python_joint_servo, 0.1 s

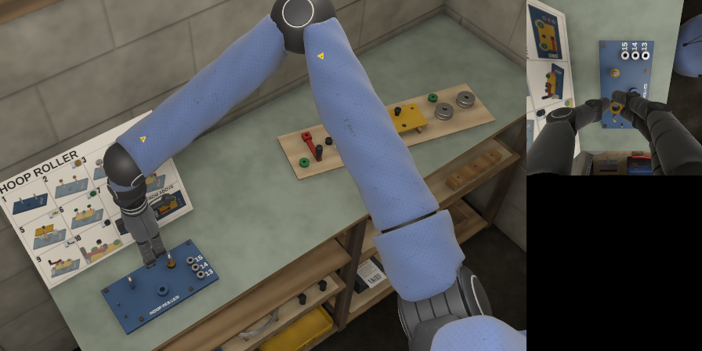R joints -33 127 14 110 -57 20 11, 650 -562 126, -1 0 -100, -51 86 1, 8, tips 0 -17 176, 15 5 176, -15 21 178. Torso joints 562. Base. Camera 376 229 1407, 0 -62 -79, -100 2 -2
arm.servo_j([-0.581, 2.211, 0.240, 1.924, -0.991, 0.348, 0.190])
arm.gripper.move(0.008)
arm.move_thumb(0.000, -0.017, 0.176)
arm.move_index(0.015, 0.005, 0.176)
arm.move_middle(-0.015, 0.021, 0.178)
torso.move(0.562)
base.move(0.000, 0.000, 0.000)

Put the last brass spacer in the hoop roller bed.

arm.servo_j([-0.676, 2.270, 0.315, 1.870, -0.954, 0.370, 0.226])
arm.gripper.move(0.000)
arm.move_thumb(0.000, -0.010, 0.173)
arm.move_index(0.015, 0.004, 0.176)
arm.move_middle(-0.015, 0.010, 0.174)
